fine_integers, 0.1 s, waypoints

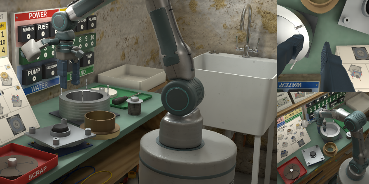R 513 -21 169, 1 1 -100, 38 93 1, 44. Base. Camera -357 1470 632, 34 -90 -27, -93 -36 4
51289,-2147,16889,6000,30800,199,4383,0,0,0

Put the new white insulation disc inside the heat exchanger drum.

51843,-8494,17075,5946,30791,30,4383,37,40,1
